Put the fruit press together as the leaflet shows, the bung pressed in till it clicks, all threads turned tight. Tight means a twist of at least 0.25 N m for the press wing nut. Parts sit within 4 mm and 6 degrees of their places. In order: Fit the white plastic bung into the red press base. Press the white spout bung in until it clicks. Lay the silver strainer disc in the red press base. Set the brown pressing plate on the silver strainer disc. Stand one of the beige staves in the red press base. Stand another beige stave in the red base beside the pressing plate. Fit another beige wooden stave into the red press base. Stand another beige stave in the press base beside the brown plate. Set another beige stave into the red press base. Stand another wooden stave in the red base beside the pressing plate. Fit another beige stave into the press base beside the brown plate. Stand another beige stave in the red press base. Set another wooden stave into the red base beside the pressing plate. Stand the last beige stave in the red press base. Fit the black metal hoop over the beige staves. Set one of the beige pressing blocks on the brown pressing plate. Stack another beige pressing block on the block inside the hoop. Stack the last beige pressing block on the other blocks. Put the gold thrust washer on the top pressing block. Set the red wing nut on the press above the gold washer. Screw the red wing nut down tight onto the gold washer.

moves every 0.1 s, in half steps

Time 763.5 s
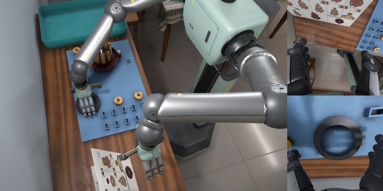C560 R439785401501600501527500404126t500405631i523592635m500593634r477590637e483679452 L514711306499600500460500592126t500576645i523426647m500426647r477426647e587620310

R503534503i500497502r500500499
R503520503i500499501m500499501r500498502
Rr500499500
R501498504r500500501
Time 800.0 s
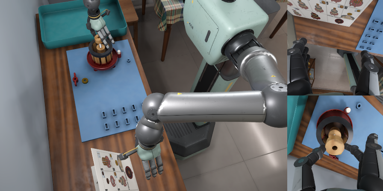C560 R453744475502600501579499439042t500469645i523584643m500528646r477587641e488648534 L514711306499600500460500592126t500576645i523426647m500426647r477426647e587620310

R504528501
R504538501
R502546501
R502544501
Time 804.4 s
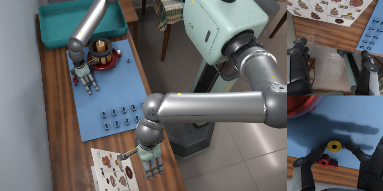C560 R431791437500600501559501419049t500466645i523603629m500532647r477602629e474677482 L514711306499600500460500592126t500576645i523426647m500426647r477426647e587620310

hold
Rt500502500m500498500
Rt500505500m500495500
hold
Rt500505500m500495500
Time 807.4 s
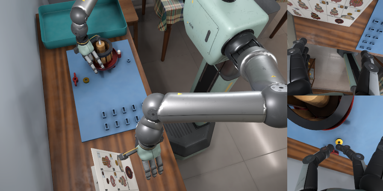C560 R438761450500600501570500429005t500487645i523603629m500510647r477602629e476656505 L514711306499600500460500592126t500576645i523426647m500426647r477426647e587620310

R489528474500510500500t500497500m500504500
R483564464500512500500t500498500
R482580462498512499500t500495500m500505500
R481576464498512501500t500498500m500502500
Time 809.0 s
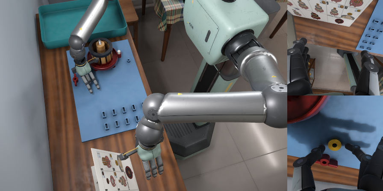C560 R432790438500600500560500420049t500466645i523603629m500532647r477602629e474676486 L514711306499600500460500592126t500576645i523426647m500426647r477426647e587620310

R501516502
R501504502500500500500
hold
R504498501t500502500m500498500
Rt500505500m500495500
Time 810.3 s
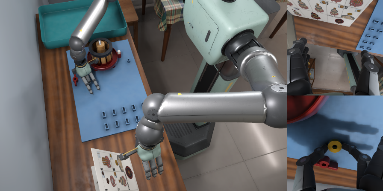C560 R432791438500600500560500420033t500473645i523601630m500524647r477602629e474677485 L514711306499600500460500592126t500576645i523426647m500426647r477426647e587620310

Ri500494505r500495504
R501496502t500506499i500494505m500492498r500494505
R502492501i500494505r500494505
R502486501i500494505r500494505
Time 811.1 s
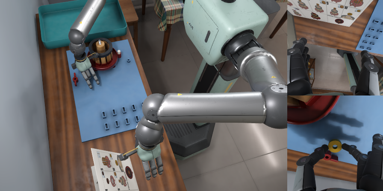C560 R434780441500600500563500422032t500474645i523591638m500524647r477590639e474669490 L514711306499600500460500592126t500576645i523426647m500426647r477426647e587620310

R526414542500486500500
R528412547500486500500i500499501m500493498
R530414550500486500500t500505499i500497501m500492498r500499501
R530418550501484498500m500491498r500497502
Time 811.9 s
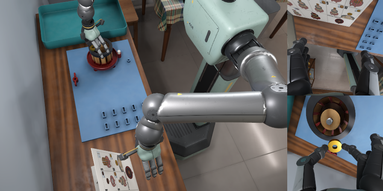C560 R447746465499600500581500442032t500474645i523586641m500523647r477586641e482648522 L514711306499600500460500592126t500576645i523426647m500426647r477426647e587620310

R542452572501478498500
R533478559500482500500i500499501r500498501
R522502539500488500500
R513508520502494499500
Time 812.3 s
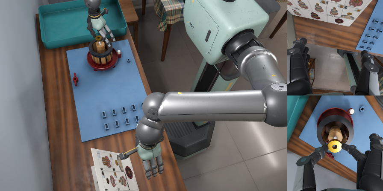C560 R454743476500600499587500452032t500474645i523585642m500523647r477585642e489648535 L514711307499600500460500592126t500576645i523426647m500426647r477426647e587620310

hold
hold
R502498499500500500500
hold
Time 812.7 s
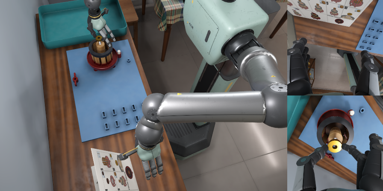C560 R454743476500600500588500452032t500474645i523585642m500523647r477584642e489648536 L514711306499600500460500592126t500576645i523426647m500426647r477426647e587620310

R504504499500498500500
R503508497
R502510499502500501500
R502512499
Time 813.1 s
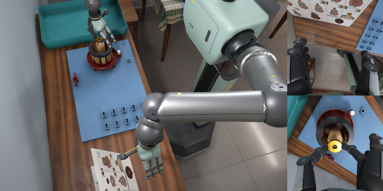C560 R454745476500600501588500453032t500474645i523585642m500523647r477584642e489648535 L514711307499600500460500592126t500576645i523426647m500426647r477426647e587620310

R502518501500500500500
R502524501
R504526501
R504524501e494504492
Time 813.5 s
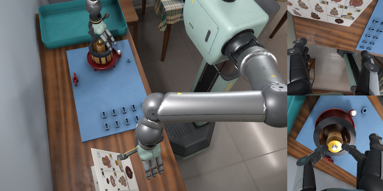C560 R454751476500600501588500453032t500474645i523585642m500523647r477584642e488651534 L514711307499600500460500592126t500576645i523426647m500426647r477426647e587620310

R502514501
hold
Ri500501499m500493498
Rt500504499i500502498m500495498r500502499
Rt500503499m500496499
Rt500501500i500501500m500498500r500501500
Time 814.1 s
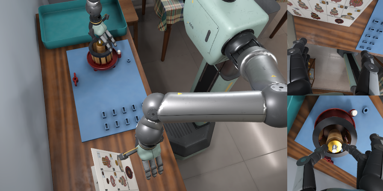C560 R454752476500600501588500453032t500474645i523586641m500524647r477586641e487651533 L514711307499600500460500592126t500576645i523426647m500426647r477426647e587620310

Rt500499500i500499501m500500501r500499501
Rm500501500r500498501
Rt500499500
Rt500499500
Rt500497500m500503500
Rt500496500i500505497m500505500r500506496
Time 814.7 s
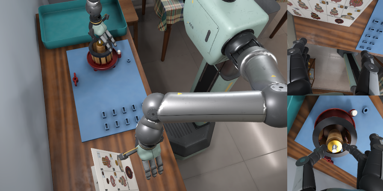C560 R454752476500600501588500453038t500471645i523585642m500526647r477584642e487651533 L514711306499600500460500592126t500576645i523426647m500426647r477426647e587620310

Ri500511493r500512492
Rt500499500i500513491m500502500r500513491
R502496501i500511492m500500499r500511492
R502474501i500507494r500508494
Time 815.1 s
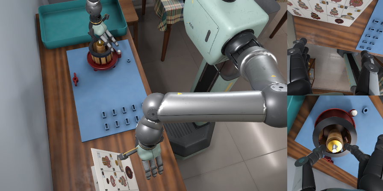C560 R454751476500600501588500453042t500469645i523599632m500529647r477598633e487650533 L514711306499600500460500592126t500576645i523426647m500426647r477426647e587620310

R497456495500498500500i500504496r500505496
R475472472500486500500
R450502449500472500500i500502498r500501499
R436526432500464500500
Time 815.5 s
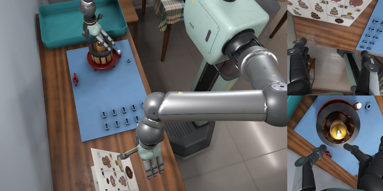C560 R446748468501600501594500465042t500469645i523602629m500529646r477602630e484648527 L514711307499600500460500592126t500576645i523426647m500426647r477426647e587620310

R432540429500462500500m500501500e457508401
R432544429499462502500e461524400
R434542432499462502500e467540402
R436544432498462501500e473544395
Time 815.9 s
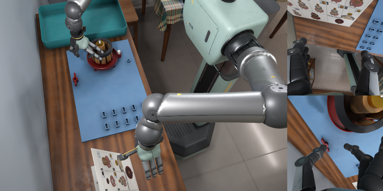C560 R431758452501600501600499494043t500469645i523602629m500529646r477602629e476653506 L514711306499600500460500592126t500576645i523426647m500426647r477426647e587620310

R434546432498462501500
R438556439499466502500e486560386
R450570449499472502500e499578392
R468582466499482502500
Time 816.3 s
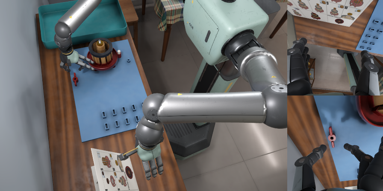C560 R419772439501600500599499517043t500469645i523602629m500529646r477602629e474665482 L514711306499600500460500592126t500576645i523426647m500426647r477426647e587620310

R483578485499490504500
R496548499e506552471
hold
hold
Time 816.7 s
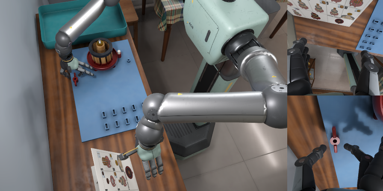C560 R417780438500600500598500520043t500469645i523602629m500529646r477602629e475675475 L514711306499600500460500592126t500576645i523426647m500426647r477426647e587619310

R503498503500500500500
hold
hold
R503518503
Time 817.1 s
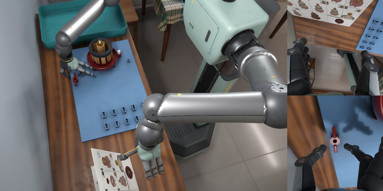C560 R417781438500600500598500520043t500469645i523602629m500529646r477602629e475675475 L514711306499600500460500592126t500576645i523426647m500426647r477426647e587619310

R503538503502500501500t500503499m500499500
R505546504t500506499m500496500
R504538501
R504524501t500505500m500496500
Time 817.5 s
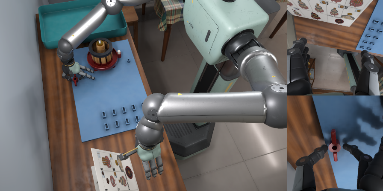C560 R418790438500600501598500520035t500474645i523602629m500526646r477602629e477682470 L514711306499600500460500592126t500576645i523426647m500426647r477426647e587619310

Rt500504500m500496500
Rt500504500m500496500
Rt500504500m500496500
Rt500499500m500496500
Rt500501500m500500501
Rt500506498i500498502m500492497r500498501
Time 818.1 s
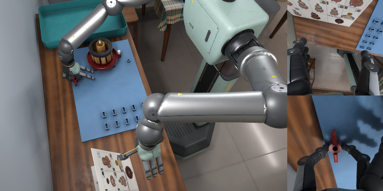C560 R417790438500600501598500520028t500476645i523602629m500522647r477602629e478683469 L514711306499600500460500592126t500576645i523426647m500426647r477426647e587619310

R503494503t500510497i500495504m500487496r500494505
R503474503t500508498i500494505m500490497r500494505
R505448504i500494505m500490497r500494505
R509418507t500509498i500494505m500487496r500494505
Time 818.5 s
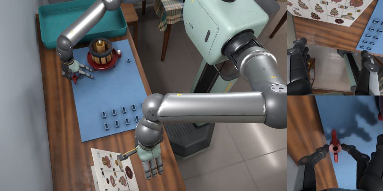C560 R418783438500600501598500520025t500478645i523596634m500521646r477595635e476679472 L514711306499600500460500592126t500576645i523426647m500426647r477426647e587619310

R513402512t500510497i500493505m500485495r500493505
R521394522t500511496i500493504m500483494r500493504
R534404534t500513496i500493504m500481493r500493504
R545414546t500514495i500493504m500479492r500493504
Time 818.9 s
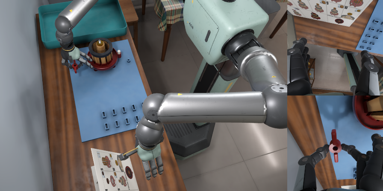C560 R423762443499600501598501520024t500479645i523588640m500521646r477587640e474663488 L514711306499600500460500592126t500576645i523426647m500426647r477426647e587619310

R555426557t500515494i500493504m500477490r500493504
R563436565t500516494i500493504m500476490r500493504e517456596
R568446569i500493503e524462594
R571452572e529472591
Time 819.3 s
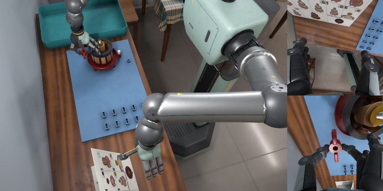C560 R436749457499600501598501520023t500479644i523579644m500520646r477580645e477653510 L514711306499600500460500592126t500576645i523426647m500426647r477426647e587620310

R569454571499500498500e534478588
R569456571e541470584
R568460569e543476576
R555480555e533496559
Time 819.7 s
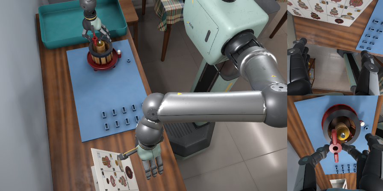C560 R450741472500600500598500520023t500479644i523577645m500520646r477579645e486648530 L514711307499600500460500592126t500576645i523426647m500426647r477426647e587620310

R539502538e521506537
R520508518
hold
hold
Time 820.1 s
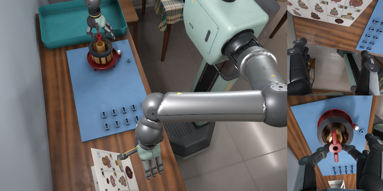C560 R454742476500600500598500520023t500479644i523577645m500520646r477579645e489649536 L514711307499600500460500592126t500576645i523426647m500426647r477426647e587620310

hold
R502504499502502499500
R503510497
R502512499502500499500
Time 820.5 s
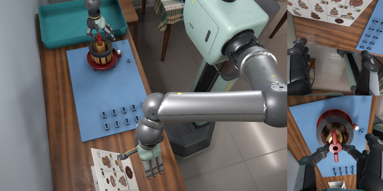C560 R454744475501600501598499519023t500479644i523577645m500520646r477579645e488649535 L514711307499600500460500592126t500576645i523426647m500426647r477426647e587620310

R502510501
R502512501
R502514501
R502508501
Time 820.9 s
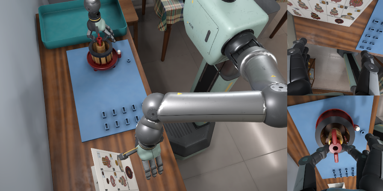C560 R454747475501600502598498519023t500479644i523577645m500520646r477579645e488650534 L514711307499600500460500592126t500576645i523426647m500426647r477426647e587620310

hold
R504498501
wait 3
R502498501500546500500
R502498501500590500500
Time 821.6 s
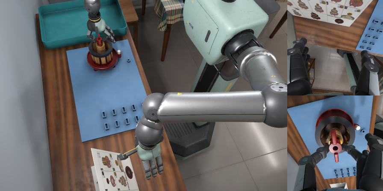C560 R453747475501600502600498507023t500479644i523577645m500520646r477579645e487651534 L514711306499600500460500592126t500576645i523426647m500426647r477426647e587620310

R504498501499608502500e498508499
R504498501501610502500
R504498501502610501500
R506498500500610500500e497504495
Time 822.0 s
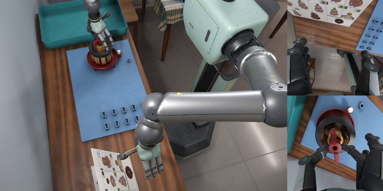C560 R453747475501600501574500432023t500479645i523577645m500520646r477579645e487653534 L514711307499600500460500592126t500576645i523426647m500426647r477426647e587619310

R506498500502610501500e498488493
R506498500502602501500t500512496m500483494
R507498498500564500500t500504499m500494499
R507498498500522500500t500501500m500501500
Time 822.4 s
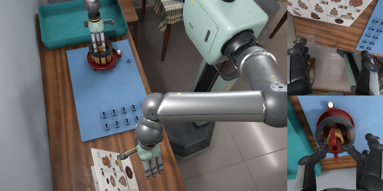C560 R453747476501600501514501401024t500478645i523577645m500519646r477579645e488652534 L514711307499600500460500592126t500576645i523426647m500426647r477426647e587620310

Rt500500499
R505500497500500500500m500501500
R504500499t500500499m500501500
Rt500498500i500503499m500503500r500503499
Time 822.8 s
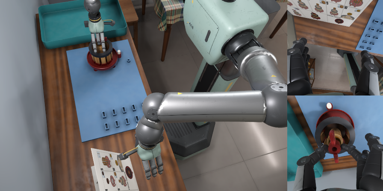C560 R454747476501600502512501401029t500475645i523577645m500521646r477579645e487652534 L514711307499600500460500592126t500576645i523426647m500426647r477426647e587620310

Rt500494500i500510495m500507500r500510495
Rt500490500i500514493m500510500r500515490
Rt500488500i500514492m500512500r500513491
Rt500488500i500513492m500512500
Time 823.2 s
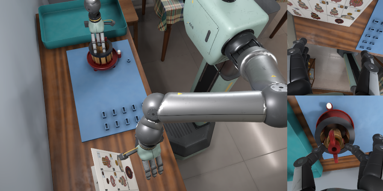C560 R454747475501600502512501401049t500466645i523592637m500532646r477594636e487653534 L514711306499600500460500592126t500576645i523426647m500426647r477426647e587620310

R502498501t500489500i500511492m500512500r500509493
Rt500491500i500508494r500507494
hold
Rt500497500i500502498
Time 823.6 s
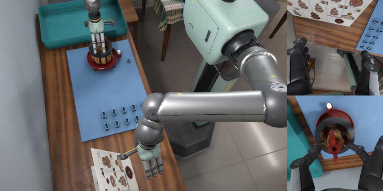C560 R454747475501600502512501401069t500456645i523601631m500542646r477601630e487652534 L514711306499600500460500592126t500576645i523426647m500426647r477426647e587620310

Rr500502499
R507498498499498502500i500502498
R534494489498490501500i500503497
R563492476497482503500e506492508
R563494461498478501500
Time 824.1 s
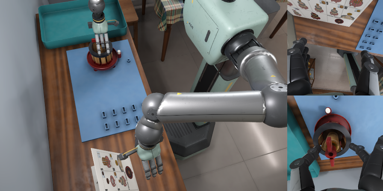C560 R460747473500600500520500402069t500456645i523601631m500542646r477603629e489652536 L514711307499600500460500592126t500576645i523426647m500426647r477426647e587620310

R547496451500478500500
R522498442500476500500
R500500440500476500500
R476500452500478500500
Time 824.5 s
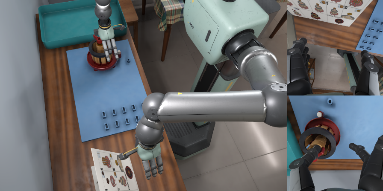C560 R465747461500600500536501407071t500454645i523601631m500542646r477603629e484650527 L514711307499600500460500592126t500576645i523426647m500426647r477426647e587620310

R461498468498478499500t500502500
R452498495498476499500
R449498519500476500500e498490491
R460500541499478502500t500501500
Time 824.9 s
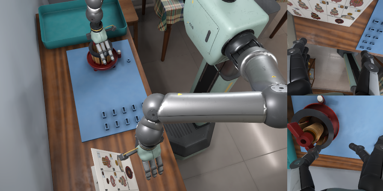C560 R456747459500600500552500414068t500456645i523601631m500542646r477603629e482649522 L514711306499600500460500592126t500576645i523426647m500426647r477426647e587620310

R472498557499478502500
R496500567500476500500t500499500
R518500569500476500500
R542500559500478500500t500498500
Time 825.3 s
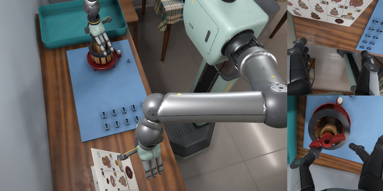C560 R453747471500600500566500425067t500457645i523601631m500542646r477603629e487650532 L514711306499600500460500592126t500576645i523426647m500426647r477426647e587620310

R560498544500478500500t500497500
R569498521502478501500
R569500496502478501500
R557500472500478500500e493490488
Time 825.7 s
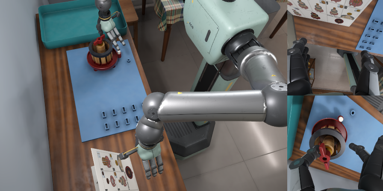C560 R467747477499600500578500437071t500454645i523601631m500542646r477603629e492652541 L514711307499600500460500592126t500576645i523426647m500426647r477426647e587620310

R543500456500478500500
R521498448500476500500
R498498446500476500500t500502499
R475498456500478500500t500503499
